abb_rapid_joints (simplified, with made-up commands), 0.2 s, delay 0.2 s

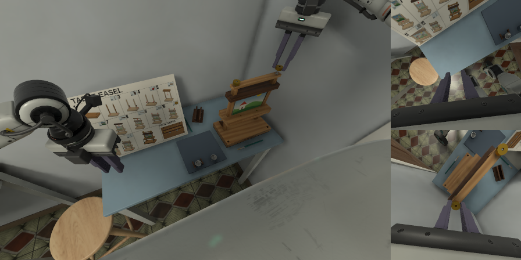R joints 106 60 -98 57 -87 100 -124, 509 -537 1053, 0 0 -100, 86 51 0, 25. L joints 75 37 -78 113 -100 97 52, 401 129 927, 0 0 -100, -38 -92 0, 30. Torso joints 391. Base. Head -23 53. Camera 139 -29 1352, 56 -24 -80, -39 -92 0
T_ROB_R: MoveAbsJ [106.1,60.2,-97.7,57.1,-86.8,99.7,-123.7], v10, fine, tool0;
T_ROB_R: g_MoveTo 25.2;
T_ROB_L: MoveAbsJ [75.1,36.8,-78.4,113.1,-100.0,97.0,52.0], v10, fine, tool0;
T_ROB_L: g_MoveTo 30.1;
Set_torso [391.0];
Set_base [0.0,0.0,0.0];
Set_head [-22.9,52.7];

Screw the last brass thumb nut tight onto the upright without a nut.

T_ROB_R: MoveAbsJ [105.3,60.2,-97.7,57.1,-86.6,98.9,-123.8], v20, fine, tool0;
T_ROB_R: g_MoveTo 0.3;
